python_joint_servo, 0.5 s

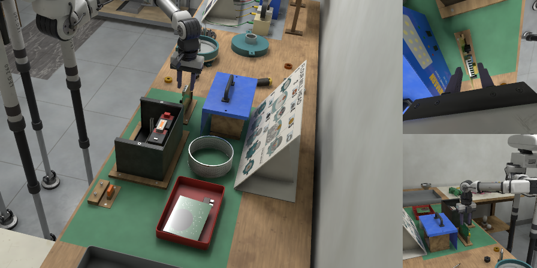R joints -86 97 94 119 85 83 45, 622 192 118, 0 -1 -100, -97 -22 0, 36. Torso joints 641. Base. Camera 1191 -964 967, -30 71 -64, 90 44 7
arm.servo_j([-1.499, 1.692, 1.642, 2.068, 1.492, 1.449, 0.785])
arm.gripper.move(0.036)
torso.move(0.641)
base.move(0.000, 0.000, 0.000)

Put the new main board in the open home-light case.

arm.servo_j([-1.491, 1.662, 1.694, 2.065, 1.543, 1.416, 0.779])
arm.gripper.move(0.000)
